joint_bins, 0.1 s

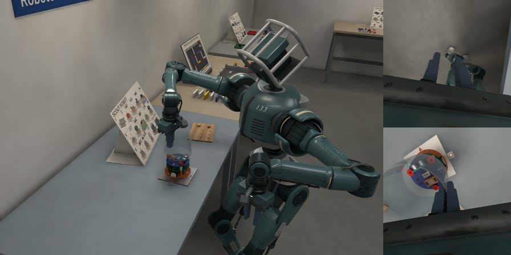R joints 107 34 -99 104 -77 88 -51, 437 -119 1043, 0 -1 -100, 87 49 0, 2. L joints 120 83 -113 119 -84 94 53, 357 380 1023, 0 0 -100, 30 -95 0, 27. Torso joints 414. Base. Camera 932 1062 1819, -40 -79 -48, -90 43 4

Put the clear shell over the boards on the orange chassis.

128 129 128 129 128 128 129 0 128 128 128 128 128 128 128 62 128 128 128 128
